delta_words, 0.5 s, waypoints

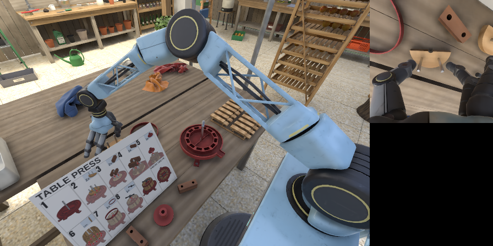R -367 675 563, 0 100 -2, -38 -2 -92, 74, tips 0 -50 176, 30 124 157, 0 48 178, -30 124 157. Camera 744, 1 70 72, 100 -2 0

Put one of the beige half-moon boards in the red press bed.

R right 0 close 20t500510500i500500500m500489500r500500500
